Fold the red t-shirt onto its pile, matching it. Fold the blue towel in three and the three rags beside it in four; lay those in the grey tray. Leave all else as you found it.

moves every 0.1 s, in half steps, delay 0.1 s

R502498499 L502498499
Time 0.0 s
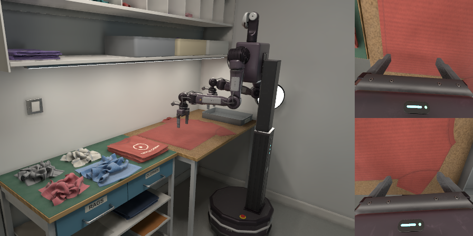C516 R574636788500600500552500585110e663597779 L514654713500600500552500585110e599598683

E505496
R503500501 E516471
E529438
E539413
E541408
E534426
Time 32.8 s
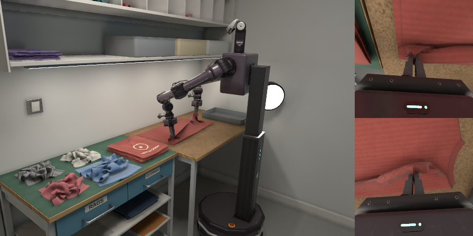C516 R544659813497600502555500583003e617569823 L496671703522596486555500584005e506576649

R476546517495500489500 L490520507493500491500e493494562
R479548514492500488500 L491520507495500491500e495494564
R484550511492500488500 L493522504495500491500e500496566
R490552507493500490500 L494524502493500491500e508502573
R493550506493500490500 L500524500493500491500e513508575
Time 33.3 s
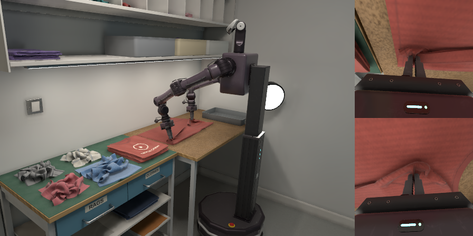C516 R537674817509599494555500584003e599573815 L493678705531593480555500583005e504574664

R497548503495500489500 L500522500495500491500
R500530500 L500512500
R502508501499500498500
R504502501
hold
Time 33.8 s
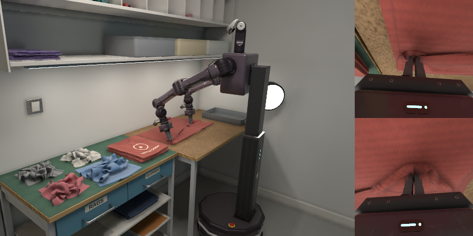C516 R536682818515598490555500584003e585576803 L492681705536591477555499584005e507576676

L504504499498500501500
hold
hold
hold
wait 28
R508492498 L505500496
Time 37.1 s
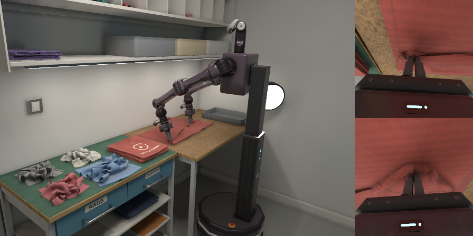C516 R536682818515598490555500584003e585576803 L492681705536590476555500584005e508576677

R513482494 L509494495
R520470490 L512488492e488488480
R523458487e535482536 L516482489e486482479
R527448484 L517478487e488482479
R528444482 L517476487e490484478
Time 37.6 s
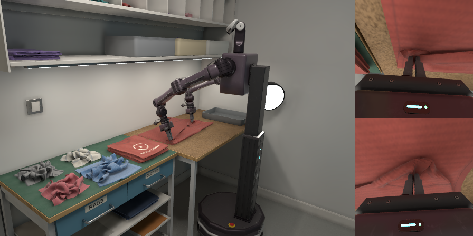C516 R538676816515598491555500584003e593574811 L494679704536590476555500584005e505573672

R526444482e525466530 L518476489e490484480
R524446483e517454531 L516476489e491482482
R530450481e518456528 L518478489e491480484
R535456478e521458523 L519478486e489478484
R540460472e522458521 L523480485e491476484
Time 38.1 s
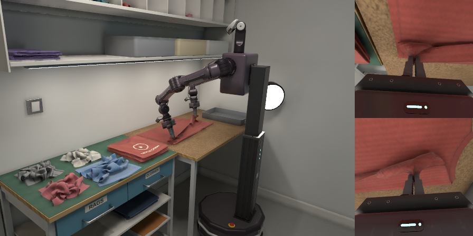C516 R546661812515598491555499584003e603565820 L498673701535591477555500584005e502568664

R544464471e522460519 L527484484e492476486
R546468470e521460517 L526486482e492476486
R544468471e519458515 L526484482e492474488
R544468471e520462513 L527484484e494476487
R543468469e522468511 L524486483e495478489
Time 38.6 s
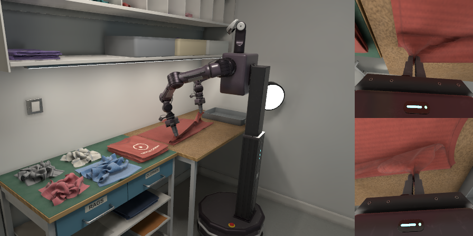C516 R557652804515598491555499584003e611553826 L504668697535591477555500584005e499561658

R547474468e523474508 L526490482e498486486
R550482469e523482506 L526492482
R551490467 L528498482
R550494465 L528502482
R551496467 L528504482
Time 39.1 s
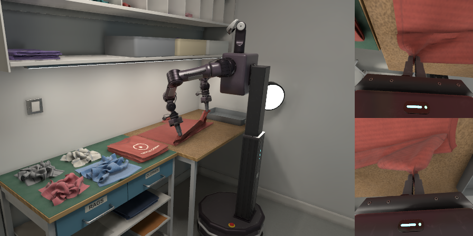C516 R569646795515598491555500584003e620546829 L511666693535591477555500584005e498557652

R551498467 L528504482
R546498470 L525504485
R539498475 L521502486
R528498482 L516502489
R520498488 L510500493
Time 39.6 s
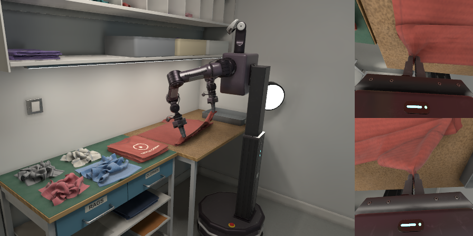C516 R582645787515598491555500584003e628547829 L518667689535591477555500584005e499558647

R510498493 L505500495
hold
hold
hold
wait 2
L503498497
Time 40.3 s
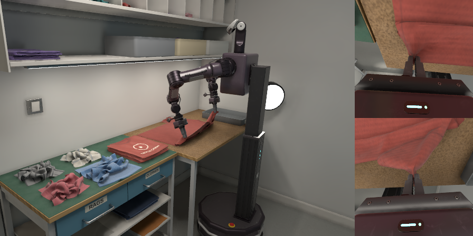C516 R584645785515598490555500584003e629547829 L519668688535591477555500584005e499558647

R503498497
hold
hold
R502500499
hold
hold
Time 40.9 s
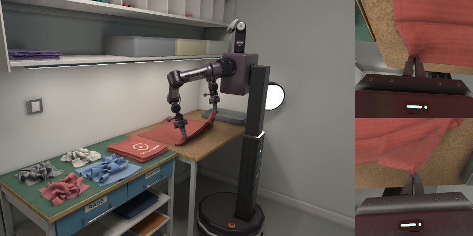C516 R584645785515598490555500584003e630548829 L519668687536591477555500584005e499558646

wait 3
R495502504 L500500500
R486506508499500498500 L497500503499500498500
R477512513499500496500 L493502504499500496500
R472516518496500495500 L489504505496500495500
R467520522496500495500 L488504508496500495500
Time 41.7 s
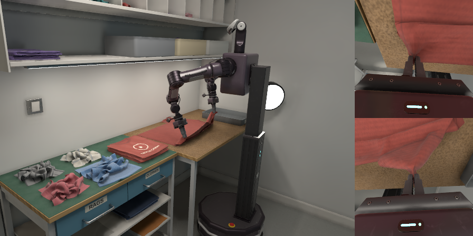C516 R581647787517598490555499584003e626548829 L518668688537590476555500584005e499559648

R463520525497500497500e457506494 L486504510496500495500
R463520525497500497500e452500493 L486504508496500495500
R463522523496500495500e452506491 L488504508496500495500
R463526523496500495500 L488506508496500495500
R467528522498500494500 L488508508497500497500
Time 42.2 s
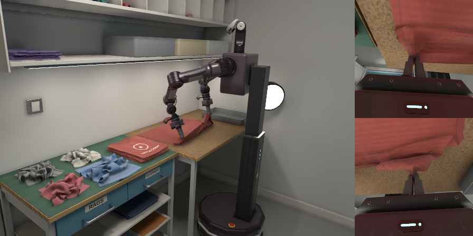C516 R571653794522597486555500584003e616550828 L514669691542587473555500584005e499561655

R469532521498500494500 L489508505497500497500e501502539
R469532521496500495500 L491508507496500495500e502500545
R469532521497500497500 L490508507497500497500e503504541
R471534521497500497500 L490510507497500497500e506506542
R472534518496500495500 L489510505498500494500
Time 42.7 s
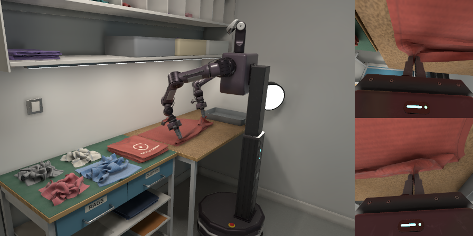C516 R562662801527595483555499584003e603555823 L511672693545584470555500584005e499562664

R474538518496500493500 L491512505498500494500
R475540515496500493500 L494514502496500495500
R479542512496500495500 L495514504496500495500
R482538511498500494500 L497514503496500495500
R486530510498500494500 L499510502497500497500
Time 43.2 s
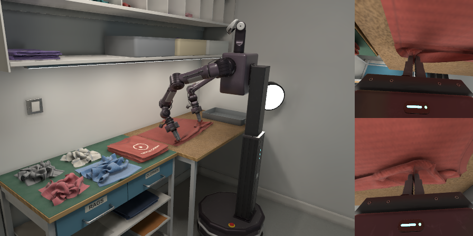C516 R554673806533592478555500584003e589563814 L508676695550580468555500584005e502566674

R491520507 L500506500
R495512504499500498500 L499504498
R500506500 L501500498500502500500
hold
hold
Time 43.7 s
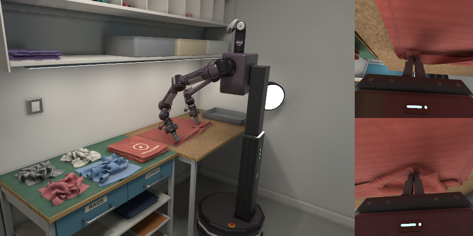C516 R551679808536590477555499584003e581569804 L507678696551579466555500583005e505569679

hold
hold
hold
R505496496
hold
R506496498
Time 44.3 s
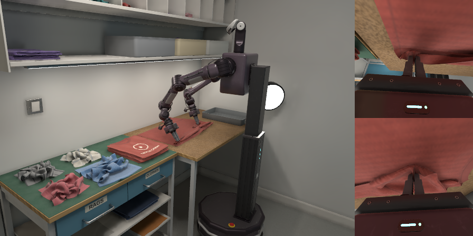C516 R551679808536590477555499584003e581569804 L507678696551579466555500583005e505569679

hold
hold
R511490495501500502500 L505496496
R516478491503500503500 L507492494501500504500
R521464488504500507500 L509486493504500507500
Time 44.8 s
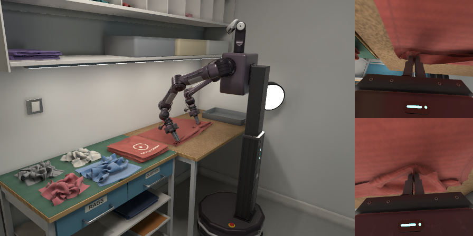C516 R552678807536591477555499584003e583568806 L507678696551579466555500583005e505568679

R528456482505500509500 L509482493507500509500
R531448479505500509500 L510480493507500509500
R533444476505500509500 L510478493507500510500
R533444476507500510500 L509478493507498510500
R533444478507500510500e550464530 L507478494507498510500
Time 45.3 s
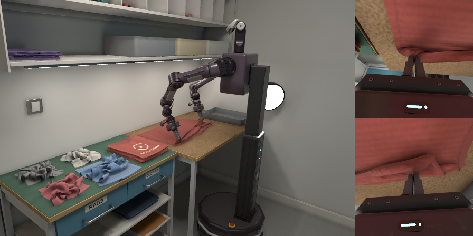C516 R559666803528594482555499583003e600558821 L509673694545585471555500583005e500562666

R533444478507500510500 L509478493507500510500
R533446476505498511500 L510478493507500510500
R540458472505498509500 L514484490507500510500
R548470470507500509500 L517490487508500512500
R551484467507500509500 L521494488508500512500
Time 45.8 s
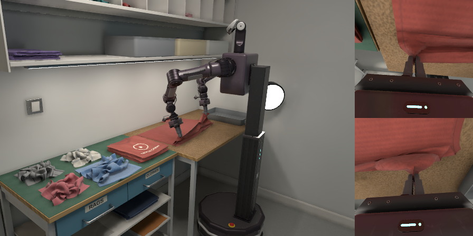C516 R568652797518598489555500584003e616550828 L511668692536590477555500584005e498557654

R554492464505500509500 L523498485507500510500
R558494461505500509500 L523500485507500510500
R556494461507500510500 L523498485508500512500
R556494463507500510500 L523498485508500512500
R558494463505500509500e539496497 L522500483508500512500
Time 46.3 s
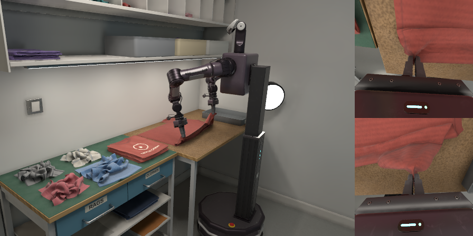C516 R582649787509599495555499584003e631550829 L517667689525595484555500584005e499555642

R558494463505500509500 L522500483508500512500e506492471
R554496464507500509500 L523500485508500512500
R552512464506500507500 L521506488510500514500
R550528469504500507500 L523514485510500514500
R548536470502500506500 L521516486511500516500
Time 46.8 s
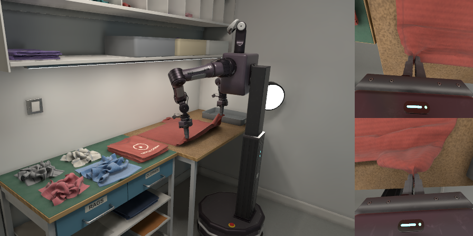C516 R597649777501600501555499583003e641550828 L523668685513599492555500584005e502554633

R547538468502498506500 L521518486511500516500
R547540468504500507500 L520518488511500516500e521518465
R548540470504500507500 L520518488511500516500e524520466
R544542473e538514487 L519518486511500516500
R539546475501500504500e533522484 L517520487511500516500
